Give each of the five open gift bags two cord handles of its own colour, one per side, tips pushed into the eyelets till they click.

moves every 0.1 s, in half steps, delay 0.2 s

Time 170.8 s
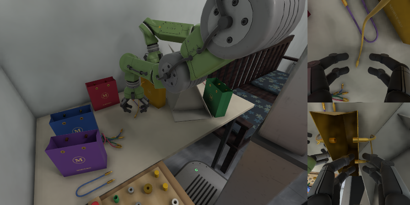C536 R507592426521595477573500568017t518483647i518517647m482517647r482484647e564528409 L475621399500600500600500498043t519530631i518471630m482470631r482530631e518539337

Rt500505500i500495500m500495500r500505500 L500502500499504502500t500495500i500505500m500505500r500495500
L500508500499510502500
Rt500506500i500495500m500495500r500505500 L501514498502514501500t500495500i500505500m500505500r500495500
Rt500505500i500495500m500495500r500505500 L503518499502514501500i500505500m500505500r500495500
Rt500505500i500495500m500495500r500505500 L503518499499512502500t500498500i500505500m500505500r500495500
Rt500505500i500495500m500494500r500505500 L500516500499508502500t500498500i500505500m500505500r500495500
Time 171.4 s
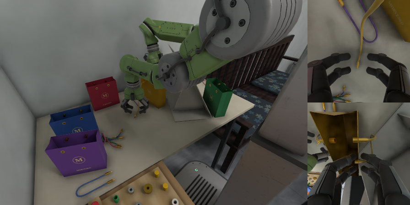C536 R507592426521595477573500568008t518488647i518512647m482512647r482488647e564528409 L475623399500600500600500492034t519525631i518475630m482475631r482526631e517539337

Rt500505500i500495500m500494500r500505500 L501514498500504500500t500497500i500505500m500505500r500495500
Rt500506497i500491496m500492496r500508496 L503512499t500497500i500505500m500505500r500495500
Rt500511494i500483491m500484491r500516491 L502510501t500496500i500505500m500505500r500495500
R503500499t500515491i500477487m500478487r500522487 L500508500t500496500i500505500m500505500r500495500
R503500499i500479488r500521488 L501504498t500496500i500505500m500505500r500495500
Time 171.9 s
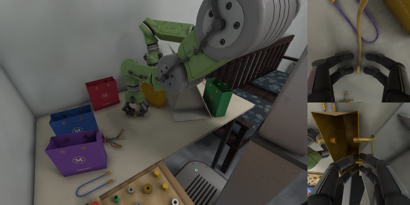C536 R507592426521595477573500568000t518493647i518508647m482507647r482493647e564528409 L475628399500600500599500486022t519521631i518482630m482482631r482518631e517540338

Lt500496500i500505500m500505500r500495500
Rr500520489 Lt500496500i500505500m500505500r500495500
R500500500 Lt500496500i500505500m500505500r500495500
Lt500496500i500505500m500505500r500495500
Lt500496500i500505500m500499500r500501500
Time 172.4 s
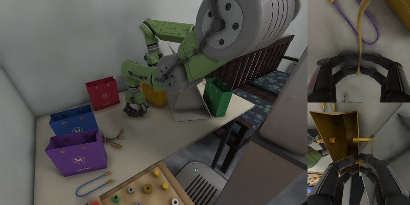C536 R507592426521595477573500568000t518494646i518506646m482506646r482494646e564528409 L475628399500600500599500486009t519515630i518490630m482489630r482511630e517541339

Lt500496500m500499500r500501500
Lt500495500i500505500
Li500505500
Lt500500499i500501500m500501500r500499500
Lt500496497i500507496m500507497r500493497
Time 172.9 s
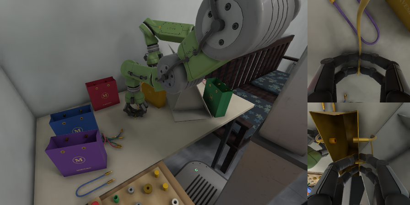C536 R507593426521595477573500568000t518494646i518506646m482506646r482494646e564528409 L475628399500600500599500486000t519510631i518494631m482490631r482511631e517541339

hold
Li500506497m500505497r500495497
L502500497
L502488497
L504474498500494500500m500505498r500495498
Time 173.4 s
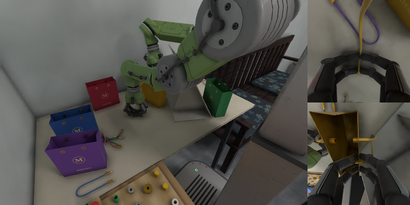C536 R507593426521595477573500568000t518494646i518506646m482506646r482494646e564528409 L475628399500600500599500486000t519510630i518495631m482491630r482510630e517541339

L506458502501472498500i500507496m500506497r500494497
L507450504500446496500t500495497i500508495m500507497r500493497
L508454505500430496500t500494497i500509495m500507496r500492496
L510464506500422496500i500509494m500508495
L511470505502418494500t500493496i500510494m500509495r500491495
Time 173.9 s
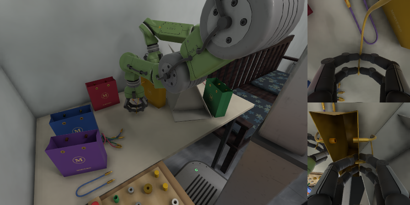C536 R507593426521595477573500568000t518494646i518506646m482506646r482494646e564528409 L476619399501600501599499513000t519510631i518495631m482491630r482510630e518539337

L510470504502418494500t500493496i500511493m500510494r500490494
L511470505503418495500t500492496i500512493m500511494r500489494
L511470505505418496500t500492495i500513492m500512493r500488493
L512470503505418496500t500491495
L511470505504418498500t500491494i500514491m500513492r500487492
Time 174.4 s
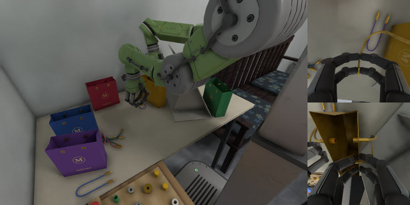C536 R507593426521595477573500568000t518494646i518506646m482506646r482494646e564528409 L478611401504600505563493577000t519509631i518495631m482491630r482509630e519539335

L511470505506418499500t500490494i500515490m500514491r500486491
L513470506507416500500m500515491r500485491
L513470506507416500500t500489493i500516489m500516490r500484490
L513470506504418500500i500517488
L517470511504418500500t500488492i500518487m500517489r500483489
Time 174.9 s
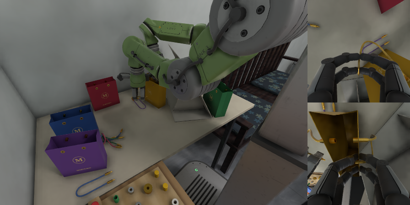C536 R507593426521595477573500568000t518494646i518506646m482506646r482494646e564528409 L481603403499599512491487599000t519508630i518495631m482492630r482509630e523540330

L523472517505422503500i500519487m500518488r500482488
L527480522503444502500i500519486
L527488522502470501500t500487491i500520486m500519487r500480487
L518496513i500520485
Lt500486490i500521484m500521486r500479486
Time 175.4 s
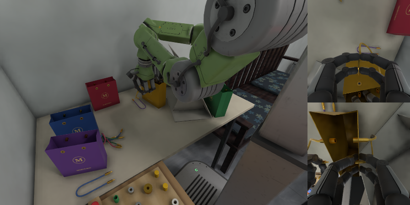C536 R507593426521595477573500568000t518494646i518506646m482506646r482494646e564528409 L486596407489599513435483574000t519508630i518495630m482492630r482509630e524541328

L503498499501500498500i500522484m500521485r500479485
L501498498t499485489i500522483m500522484r500478484
Li500523482m500523483r500477483
Lt500484489
Lt500484488i500524481m500524482r500476482
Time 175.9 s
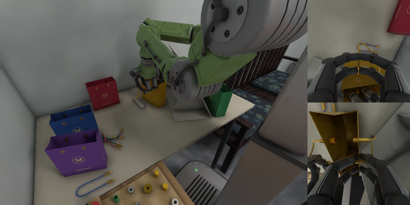C536 R507593426521595477573500568000t518494646i518506646m482506646r482494646e564528409 L487596408489599513433483572000t518508630i518496630m482492630r482509630e523541329

Lt500484488i500524480m500525481r500475481
Lt500482486i500526477m500525480r500474480
Li500527477m500526480
Lt500481485i500527476m500527479r500473479
Li500528475m500527478r500473478
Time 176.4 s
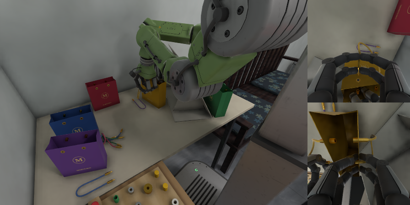C536 R507593426521595477573500568000t518494646i518506646m482506646r482494646e564528409 L487596408489599513433483572000t518508631i518495631m482492630r482509630e523541329

Lm500528477r500472477
hold
Lt500480484i500530473m500529476r500471476
L505498503t500479483i500530472m500529475r500470475
L512500507499500502500i500531471m500530474r500470474
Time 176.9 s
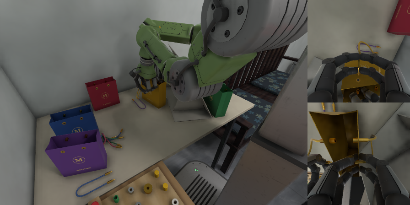C536 R507593426521595477573500568000t518494646i518506646m482506646r482494646e564528409 L487596408489599513433483572000t518508631i518495631m482492630r482509630e524541329

L516500512t500479482m500530473r500469473
L518500513502502501500t500478482i500532470m500531473
L516498512t500478481i500532469m500531472r500468472
L517498511500500500500i500532468m500532471r500468471
L518498513t500477480i500533467m500532470r500467470
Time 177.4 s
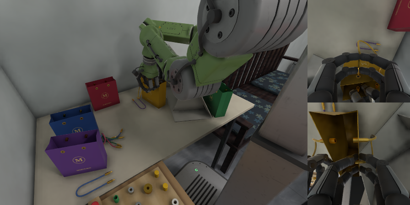C536 R507593426521595477573500568000t518494646i518506646m482506646r482494646e564528409 L490596411488598513434483573000t518507631i518495631m482492630r482509630e523541330

Rr500518490 L519496515m500533470
L520498517
Ri500477487r500516491 L516498515
hold
hold
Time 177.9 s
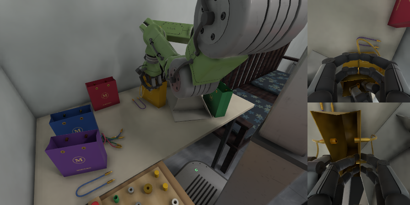C536 R508593427522595478573499568000t518496645i518508646m482509647r482496645e564528409 L493596413488598513433483573000t518507631i518495631m482492630r482509630e523541332

Rt501511494m500476487r500515492 L510502506
hold
Rt500512494i500477488r500518490
Li500533468m500532471r500467471
L505502503t500479482i500532470m500531473r500468473
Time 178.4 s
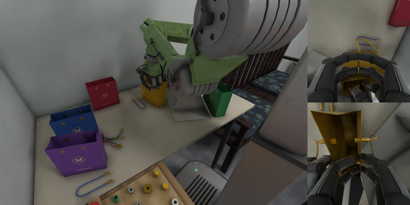C536 R508593427522595478573499568000t519496645i518509646m482509646r482497645e564528409 L493596414488598513433482573000t518507631i518495631m482492630r482509630e523541332

L501502498i500531471m500530474r500469474
L498502496t500480483i500530472m500530475r500470475
L497502493
Lt500480484i500530473m500529476r500471476
Rt500512493m500478489r500519489
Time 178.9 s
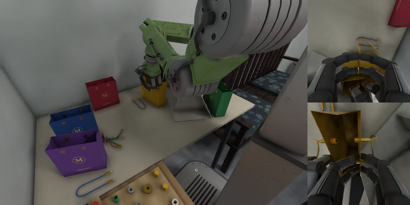C536 R507593427521595477573500568000t518496645i518508646m482508646r482496645e564528409 L493596413488599513434483573000t518507631i518495631m482492630r482509631e523541332

L501500498i500529474
Lr500471477
Lm500528477
Lt500481484
hold
hold
hold
hold
hold
hold
hold
hold
Rt501513492i500479489m500479489r500520488
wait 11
Rm500480490
hold
hold
hold
hold
hold
hold
Rr500521487
hold
hold
hold
hold
hold
hold
hold
hold
hold
Rt500508496i500487495m500488495r500513493 Lt500482485i500527476m500527478r500473478
Rt500501499i500498499m500498499r500502499 Lt500490491i500516486m500517487r500483487
Rt500499500i500501500m500501500r500499500 Lt500502497i500498496m500501497r500499497
Rt500499500i500501500m500501500r500499500 Lt500508500i500489499m500492500r500507500
Rt500498500i500501500m500502500r500499500 Lt500509501i500488500m500491501r500508501
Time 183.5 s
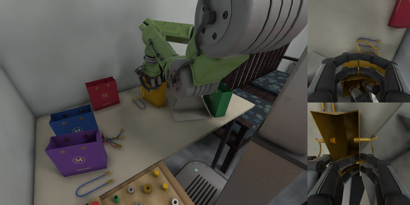C536 R507593426521595477573500568000t519495645i518508646m482508646r482495645e564528409 L492596413488599513434483573000t518508631i518495631m482492631r482509631e523541331

Rt500498500i500502500m500502500r500498500 Li500489501m500491501r500508501
Rt500492500i500508500m500507500r500491500 Lt500502500i500496501m500496501r500503501
Rt500486501i500513500m500512500r500485500 Lm500499500
Rt500487501i500511500r500487501 Lm500501500r500499500
hold
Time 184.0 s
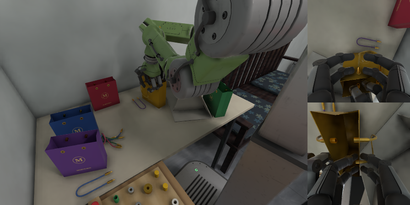C536 R507593426521595477573500568006t519490646i518512647m482512646r482491646e564528409 L492596413488599512434483573018t518517631i518483630m482483631r482517631e523541331

Rt500496500
Rr500498500
Rt500498500
Rt500498500
hold
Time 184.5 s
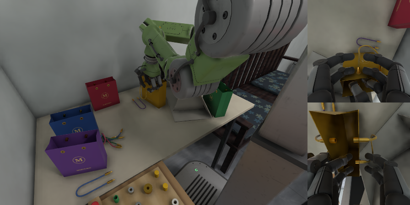C536 R507593426521595477573500568029t519478646i518523647m482522647r482478647e564528409 L492596413488599513433483573017t518517630i518483631m482483631r482517631e523541331

hold
R501490498 L502492497
R501472498 L499478490
R501448498501500503500 L498462473499492497500
R502422494504502505500t500499501 L504452446501474491500r500499499
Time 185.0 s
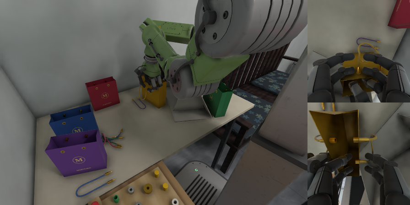C536 R507592426521595477573500568030t519477646i518523647m482523647r482477646e564528409 L492595412488599513433483572017t518517630i518483631m482483631r482517631e523541331

R503402488510504511500t500501500 L509450423503454483500
R506386480518508523500 L516458408504440479500r500499500
R510378473526510533500 L520472413505430477500r500500501
R518376469530512538500 L520490435507426478500
R535388470530512535500 L518512469506424483500
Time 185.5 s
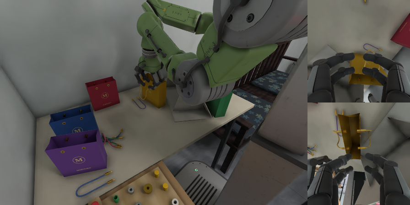C536 R507571424510598484575503566031t519476647i518523647m482523647r482477646e571521405 L493584397496599513413490549017t518517630i518483631m482483631r482516630e527538320

R567410473528510530500 L513536513503422488500
R598442477523508524500e609534467 L511542554499424490500e490516508
R615480483515506514500 L507528590494434494500
R622514487508502503500 L503508611490444496500
R620540491502498494500 L499490620488454497500
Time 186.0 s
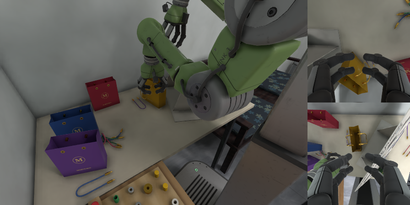C536 R520544417479597511579511560030t519477646i518523647m482523647r482477646e597523394 L498589394500599517402503481017t518517630i518483631m482483631r482516631e530541315

R612560488498494489500 L499482618488462497500
R603576487494492484500 L497474617488466497500
R594588486490490479500 L499474606489470495500
R585598485486490477500 L498476586493478496500
R573594485486492477500 L499482558495486497500
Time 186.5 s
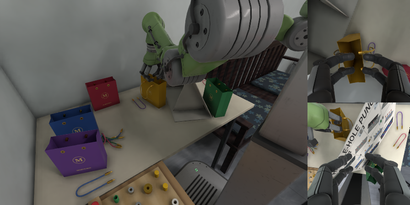C536 R549555414481597512578508562030t519477646i518523647m482523647r482477646e625530385 L498587424498600504419501442017t518517630i518483631m482483631r482516631e519539348

R555578488490492479500 L498490525498492499500
R537554490494494484500
R519526493
R506506494499500497500 L499498497
Re491532504
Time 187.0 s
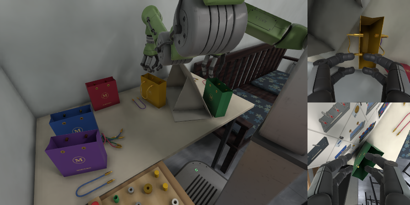C536 R567577411498600500574501568030t519477646i518523647m482523647r482477646e633530374 L498584438500600499427499432017t518517630i518483631m482483631r482516631e515534364

Re492532502
R500498500
hold
hold
hold
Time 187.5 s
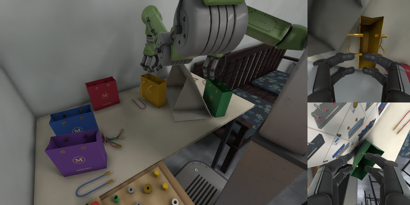C536 R568578411499600500574500568030t519477646i518523647m482523647r482477646e633530374 L498584438500600499426499432017t518517630i518483631m482483631r482516631e515534364

hold
R498498496 L499500497
Re492532505
L499500497
hold
hold
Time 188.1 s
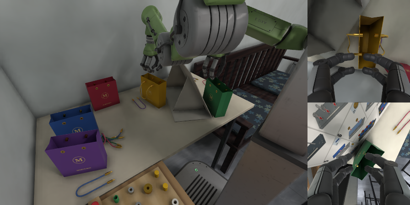C536 R567577411499600500574500568030t519477646i518523647m482523647r482477646e633530374 L497584438500600499426499432017t518517630i518483631m482483631r482516631e515534364

L499506497t500496500i500505500m500504500r500495500
L499514497t500495500m500505500
L499524497503500499500i500505500m500505500r500494500
L501530498t500497500i500505500m500505500r500494499
L502536497t500497500i500505500m500505500r500494499
L501532498t500497500i500505500m500505500r500495500
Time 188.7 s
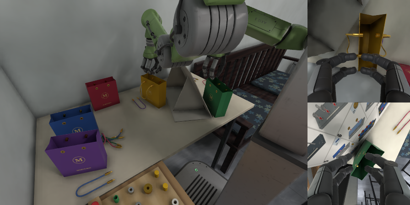C536 R567577411499600500574500568030t519477646i518523647m482523647r482477646e633530374 L497588437500600500426500432008t518512630i518488631m482488631r482511631e515535363

L499526497t500496500i500505500m500505500r500496500
L499520497t500496500i500501500m500501500r500501500
L501512498t500496500m500499499r500500499
L502506497t500498498i500506496m500506496r500494496
Lt500496495i500512492m500512493r500488493
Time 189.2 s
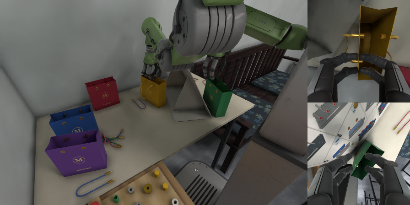C536 R567577411499600500574500568030t519477646i518523647m482523647r482477646e633530374 L497595437500600500426500432000t518507631i518492631m482492631r482508631e515538363

Lt500493494i500516490m500516491r500485491
Lm500514492
L499496497
L499484494i500514491
L498464492500502500500
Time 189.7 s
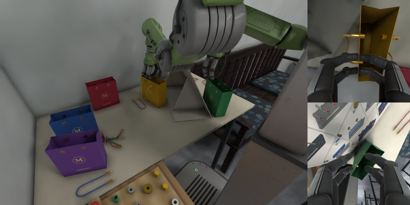C536 R567577411499600500574500568030t519477646i518523647m482523647r482477646e633530374 L497595437500600500426500432000t518507629i518494630m482493630r482507630e516538362

L496438469501508503500
L489416446502514504500
L473410431504520505500
L452412427502524504500
L430424432501526503500
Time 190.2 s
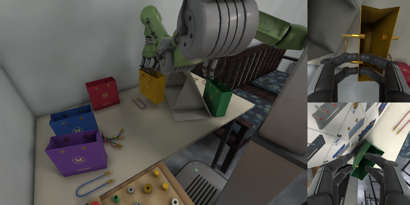C536 R567577411499600500574501568030t519477646i518523647m482523647r482477646e633530374 L495581430498600503422500438000t518507629i518494630m482493630r482507630e516536357

L411434439499528502500
L399444446499528502500
L395448450497526501500
R500500500 L393452451497526501500
L393452451499528502500
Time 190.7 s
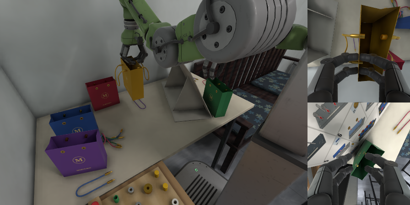C536 R567577411499600500574500568030t519477646i518523647m482523647r482477646e633530374 L474563413497600506409500459000t518507629i518494630m482493630r482507630e513527348

L392454450499528502500
L391456452499528502500
L391468452499532502500
L389482451499538502500
L391504452499542502500
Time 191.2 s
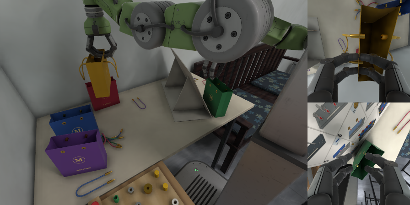C536 R567577411499600500574500568030t519477646i518523647m482523647r482477646e633530374 L445551401499600506401500484000t518507629i518494630m482493630r482507630e501515349

L397522454499546502500
L408542458497550501500
L418556462498552503500
L430568468498550503500
L440572471498548503500
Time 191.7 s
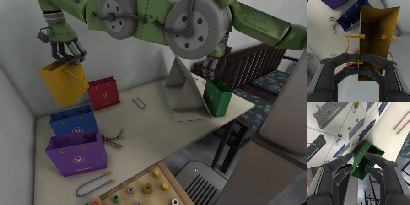C536 R567577411499600500574500568030t519477646i518523647m482523647r482477646e633530374 L418556389502600504403501526000t518507629i518494630m482494630r482507630e484509350

L445576475498548503500
L447578476500546504500
L448578474500546504500
L449578475500546504500
L455578478498542506500
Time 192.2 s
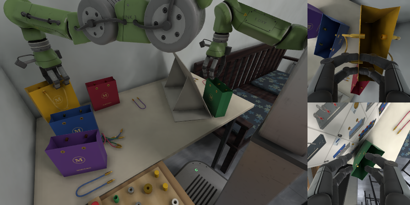C536 R567577411499600500574500568030t519477646i518523647m482523647r482477646e634530374 L401576382503600501424501565000t518507629i518494630m482494630r482507630e472512351

L463574484500534504500
L479558492500520504500
L492534497e496518500
Re497504501 L502516501501502503500e503520499
L504504500
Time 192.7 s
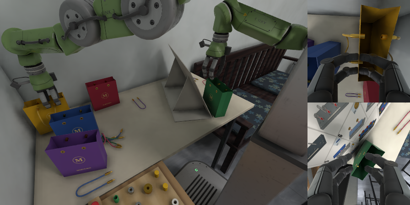C536 R567577411500600500574500568030t519477646i518523647m482523647r482477646e634530374 L391595377501600499446501584000t518507629i518494630m482494630r482507630e461513351

hold
hold
hold
hold
hold
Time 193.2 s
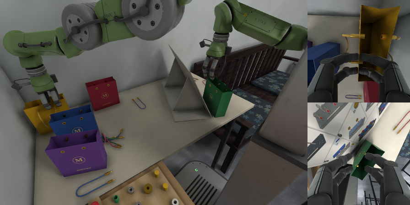C536 R567577411500600500574500568030t519477646i518523647m482523647r482477646e633531374 L391595377500600500446500584000t518507629i518494630m482493630r482507630e461515351

hold
hold
hold
L503498499
hold
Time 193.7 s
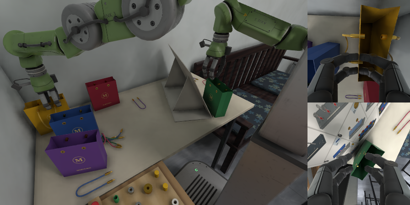C536 R567577411500600500574500568030t519477646i518523647m482523647r482477646e633531374 L391595377500600500446500584000t518507629i518494630m482493630r482507630e461515351

hold
hold
R507504504500516500500 Lt500495497i500510494m500510494r500489494
R512510507500536500500 Lt500499499i500503498m500503498r500496498
R514514511500556500500 Lt500501500i500499500m500499500r500501500
R516518515500566500500 Lt500501500
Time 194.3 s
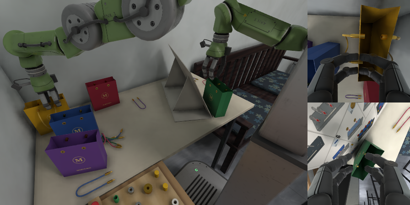C536 R568578411500600500579500561030t519477646i518523647m482523647r482477646e633531373 L391595377501600500446501584000t518507630i518494630m482493630r482507630e462515351

R515516514500560500500 Lt500502500i500498500m500498500r500502500
R512512510500544500500 L502496501t500502500i500498500m500498500r500502500
R508506505500524500500 L503484499t500507500i500492500m500493500r500507500
L506466499i500492500m500492500r500508500
L512446496m500494500r500506500
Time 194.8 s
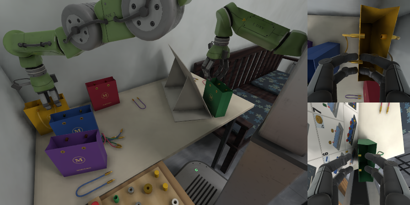C536 R571582415500600500598500517030t519477646i518523647m482523647r482477646e631534368 L391595377501600500446501584003t518510630i518491631m482491630r482509631e462515351

L523436491500502500500
L551456471500506500500t500501501
Re495530508 L582484453500508500500
Re495532508 L600500443500508500500
Re495530508 L600502443498510499500
